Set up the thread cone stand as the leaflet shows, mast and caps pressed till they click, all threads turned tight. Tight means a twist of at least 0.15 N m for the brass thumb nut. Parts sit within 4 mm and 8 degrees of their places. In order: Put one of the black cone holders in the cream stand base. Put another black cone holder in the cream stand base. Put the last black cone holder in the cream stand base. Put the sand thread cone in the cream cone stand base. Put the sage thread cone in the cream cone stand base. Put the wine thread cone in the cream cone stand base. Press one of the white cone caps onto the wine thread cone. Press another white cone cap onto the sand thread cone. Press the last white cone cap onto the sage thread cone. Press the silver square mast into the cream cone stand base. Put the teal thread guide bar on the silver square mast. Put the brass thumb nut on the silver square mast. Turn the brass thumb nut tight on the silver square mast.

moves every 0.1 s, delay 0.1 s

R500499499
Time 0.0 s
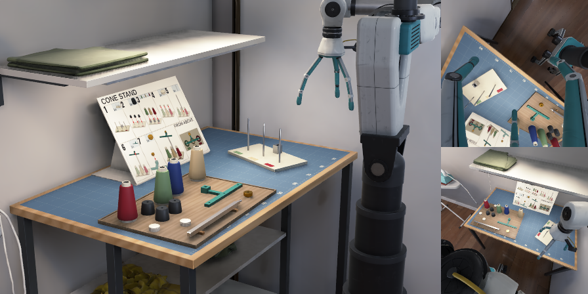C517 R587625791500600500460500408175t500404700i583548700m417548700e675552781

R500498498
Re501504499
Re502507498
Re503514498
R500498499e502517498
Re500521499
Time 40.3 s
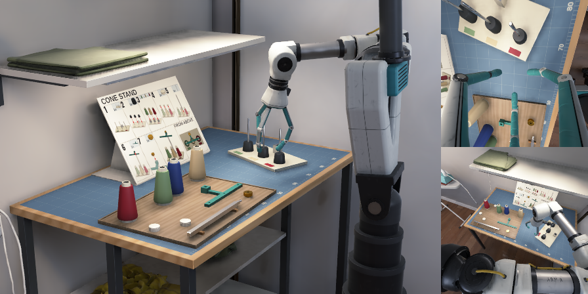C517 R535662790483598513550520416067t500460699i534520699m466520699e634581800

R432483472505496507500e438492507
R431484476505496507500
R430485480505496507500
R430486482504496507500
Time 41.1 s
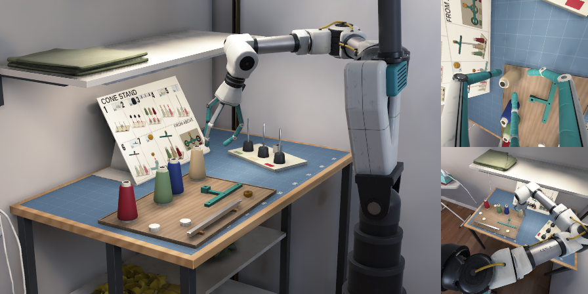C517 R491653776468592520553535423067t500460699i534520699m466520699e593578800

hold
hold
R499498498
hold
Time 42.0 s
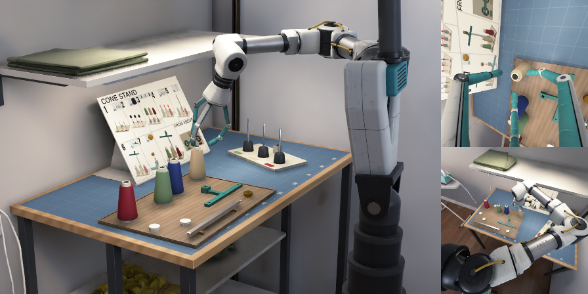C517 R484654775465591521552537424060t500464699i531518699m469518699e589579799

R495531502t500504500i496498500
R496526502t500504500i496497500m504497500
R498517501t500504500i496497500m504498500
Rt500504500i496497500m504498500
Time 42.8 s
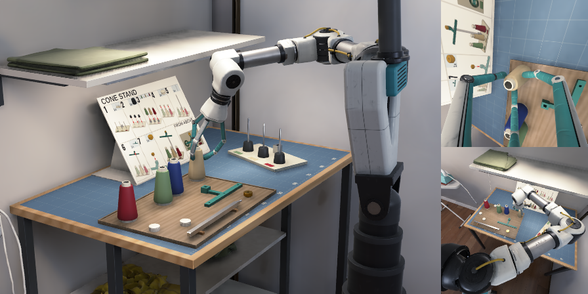C517 R483665776465591521552537424040t500473699i523513699m477513699e587582798

Rt500505499i492495498m508495498
Rt500512497i483490495m517491495
R501498499t500518495i477487492m523487492
R504489500
R509478503
R518465512500499499500m522487492
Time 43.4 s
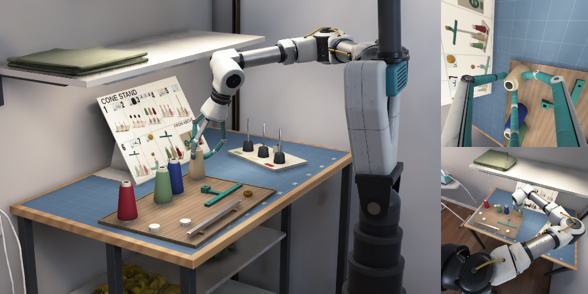C517 R483664776466591521552537423036t500475698i521512699m479512699e587582798

R528457522t500512497i481490494m519489494
R537455533499500498500t500510498i484491495m516490495
R542456539498500497500t500512497i481490494m519489494e554487507
R545458542t500514496i479489492m521488492
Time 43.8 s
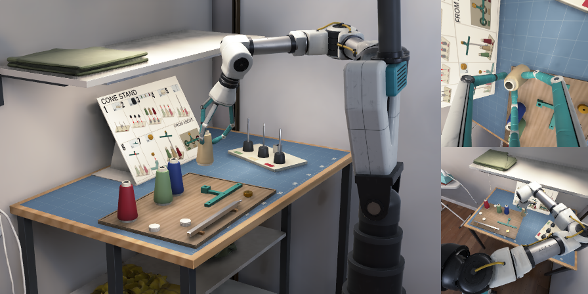C517 R493651785467592520553536424037t500475699i521512699m479512699e600578801

R545460544498500497500t500516496i478488492m522487492
R547463546498500497500
R548466547498500497500t500515496
R549469548498500497500
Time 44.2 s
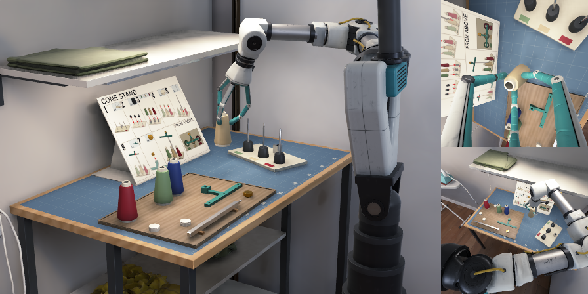C517 R505641798469593518554533423036t500476698i521512699m479512699e613576802

R550473549498500496500
R550476550
R550479550498500496500
R551483550
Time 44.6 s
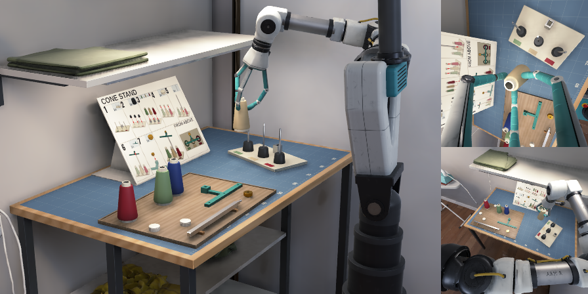C517 R522633815473595516556529422036t500476698i521512699m479512699e630577800

R549486549498500497500
R542495541499501497500
R532501531
R520504518500500498500
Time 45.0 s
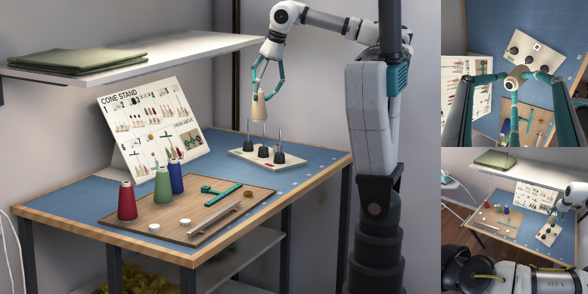C517 R535630829475596514556526422036t500476698i521512699m479512699e638578799

R511502509500500499500
hold
hold
hold
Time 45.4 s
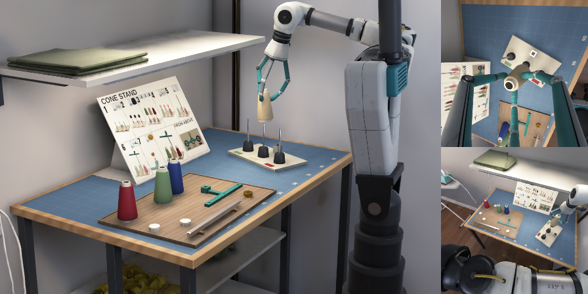C517 R538631832476596514557525422036t500476698i521512699m479512699e639579798

Ri478489492
R500499498
R501502497503500503500
R502507497505500506500
R503513497505500506500
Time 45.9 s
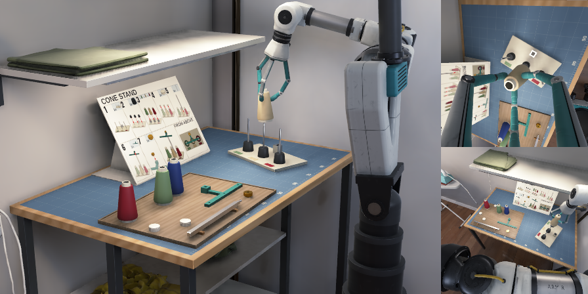C517 R538631832476596515556526422036t500476698i521512699m479512699e640579798

R502517497
R501526498
R500535498
R500546498
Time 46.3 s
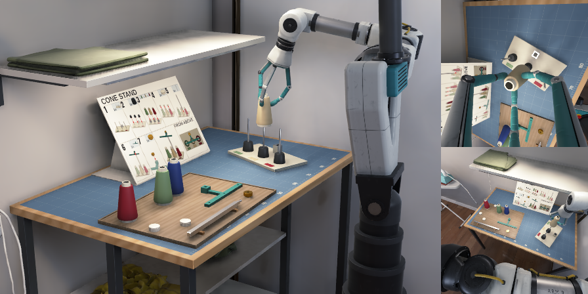C517 R538637832471594518555532423036t500476698i521513699m479512699e645580797

R501554498
R501555498
R501550499
R501540498
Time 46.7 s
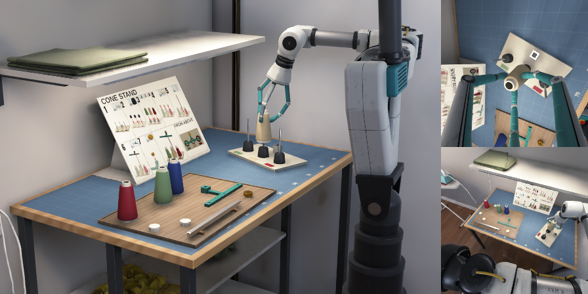C517 R538652832471594518555532423036t500476698i521513699m479512699e645581796

R500529498
R501518498
hold
hold
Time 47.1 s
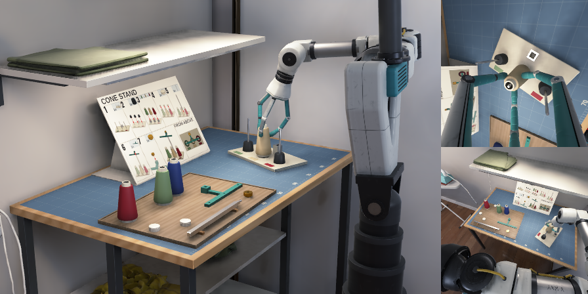C517 R538664832471594518555532423036t500476698i521512699m479512699e645582796

Ri478489492m523488491
hold
hold
R500500499t500507498i488494497m512494497
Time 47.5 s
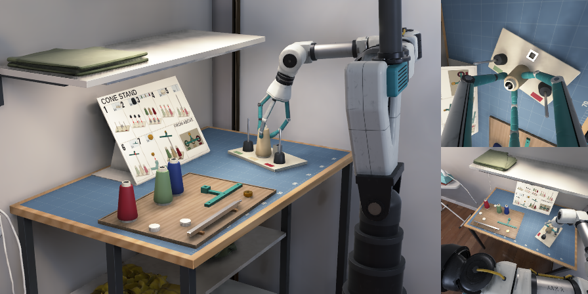C517 R538664832471594519555532423038t500474698i522513699m478512699e645582796

Rt500499500i499500500m500500501
Ri501501500m499500500
Rt500499500i501501500m499501500
R500498498t500498500i501501500m499501500
R501495498t500497500i502501500m498501500
R502484496t500491501i509505500m491505500
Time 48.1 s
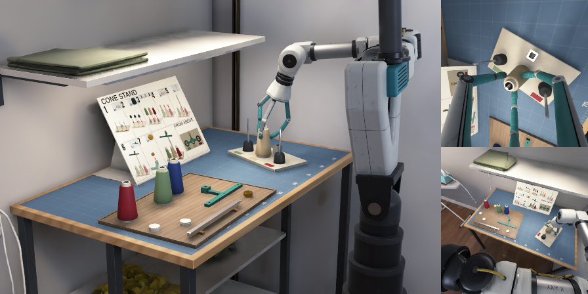C517 R538664832471594518555532423043t500472698i524514699m476514699e645582796

R501474492t500489501i511506500m489506500
R493465479500500501500t500491501
R483464464500501501500
R472471451501501502500m499501500
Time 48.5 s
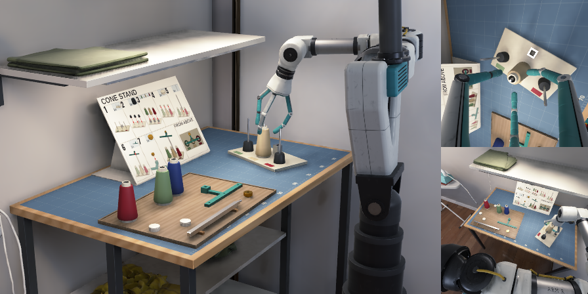C517 R537657829470594518555533423066t500461700i534520699m466519699e646582796

R464480443501501502500t500499500e477496509
R460489439501501503500e469496511
R457494437501501503500e462494511
R456498437501501503500e458493511
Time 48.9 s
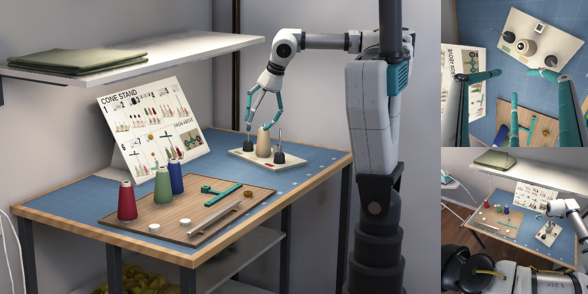C517 R525651810468593520552535422067t500460700i535520699m466520699e637580799

R456499437501501503500e453493510
R456499437e448494509
R457500436501501503500
R456499437501502503500
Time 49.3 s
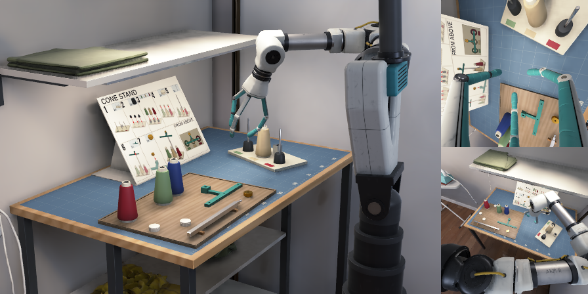C517 R513651793466592521551537422067t500460700i535520699m466520699e626579801

R456500436
R456499436501501503500
R456500436501501503500e432496494
R456500437501501503500e430496489
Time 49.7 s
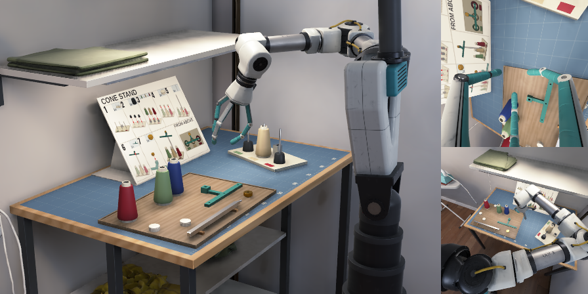C517 R498652772464590523548539422067t500460700i535520699m466520699e600577801

R456499437501501503500e430496485
R456499437501501503500e428498479
R456500437501501503500e429499475
R456500436501501503500e431500471
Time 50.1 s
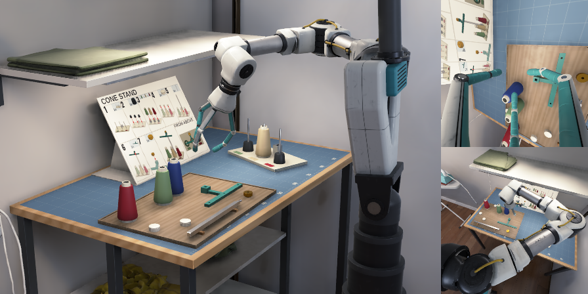C517 R486652755462589524546541422067t500460700i535520699m466520699e583576797

R456500437501502503500e433501467
R457499437501501504500e436502463
R459500439e441503461
R464500446501501503500e451503465
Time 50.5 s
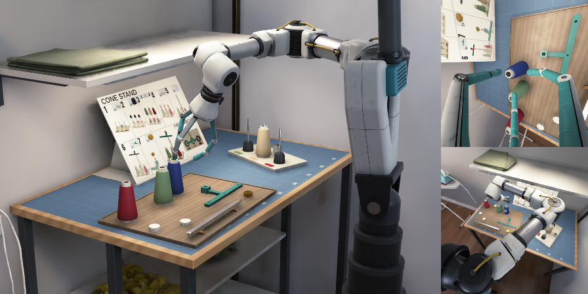C517 R471652734459588526544544421067t500460700i535520699m466520699e556576783

R471499457e462502470
R481499471500501502500
hold
hold
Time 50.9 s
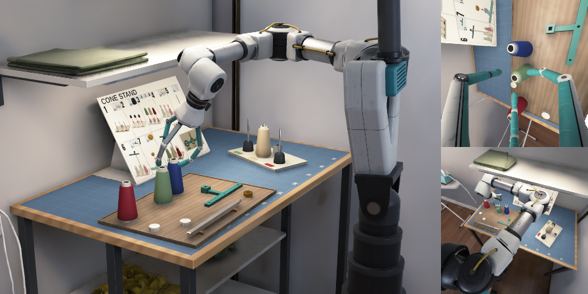C517 R464652723458587527542545421067t500460700i535520699m466520699e546576775

hold
hold
R499507500t500503500i498499500m502499500
R498516501t500505500i496498500m504498500
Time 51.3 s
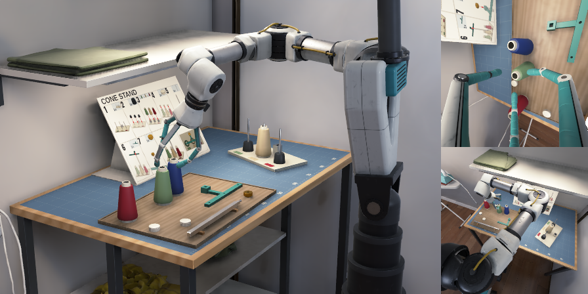C517 R463652723457587526542545421066t500460700i534520699m466520699e546576775

R495526503t500505500
R494531503t500505500i496498500m504498500
R494530503t500505500i496498500m504498500
R494526503t500505500i496498500m504498500
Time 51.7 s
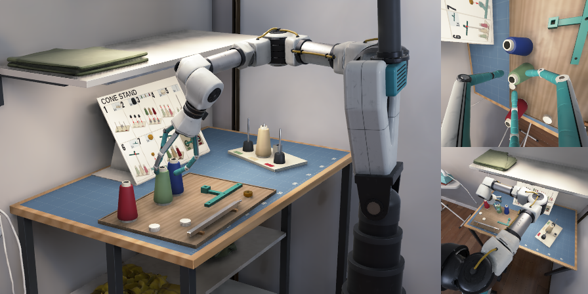C517 R461661724458587526542545421054t500467700i529517699m471517699e545581774

R497517501t500505500i496498500m504497500
Rt500505500i496497500m504497500
R500503499t500505500i496497500m504497500
Rt500505500i496498500m504498500
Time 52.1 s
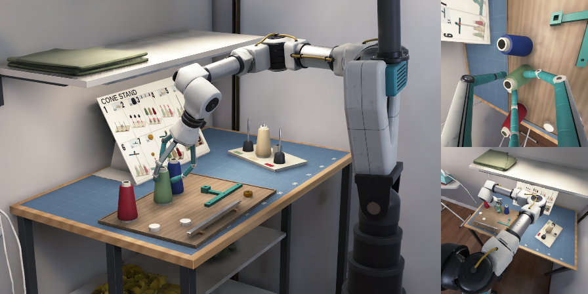C517 R461665725458587526542545421043t500473700i525514699m476514699e545584774

Rt500501500i501500500m504498500
Rt500502499i499500500m501500500
Rt500508498i491494498m508495498
Rt500514496i483490495m515492495
R501497499t500517495i479488493m519489493
R503488497t500514496i483491495m515491495
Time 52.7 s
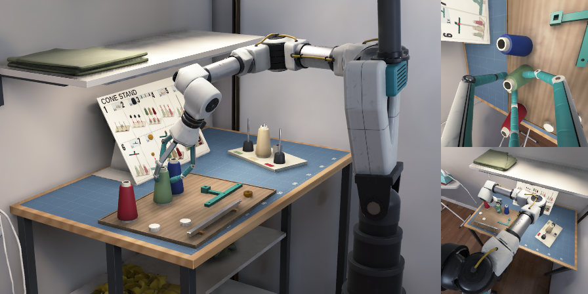C517 R461665725458587526542544421039t500476699i524514699m478512699e545584774

R505475496
R510458494t500512497e505477505
R515444493i485491496m516490495e508469507
R522435497t500512497i484491495m517489494
